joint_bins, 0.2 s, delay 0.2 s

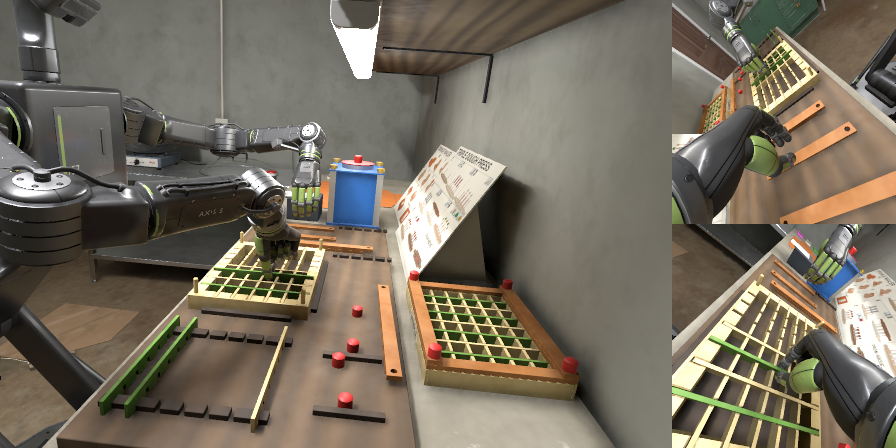R joints 76 34 -82 90 101 -56 -36, 487 -34 892, -1 5 -100, 10 99 5, 0, tips 15 40 124, 16 55 126, 6 45 63, -10 43 56, -22 42 51. L joints 68 57 -60 79 111 -86 -70, 490 300 936, 1 -1 -100, -1 100 -1, 17, tips 15 -31 124, 21 -63 126, 5 -63 126, -13 -63 121, -27 -66 109. Torso joints 393. Base. Camera 658 -793 1232, -6 96 -28, 99 8 7

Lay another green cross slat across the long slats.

131 128 129 129 129 126 130 7 128 124 128 127 132 128 128 128 128 128 128 128 128 128 128 128 128 128 128 128 128 128 45 128 128 128 128 128 128 128 128 128 128 128 128 128 128 128 128 128 128 128
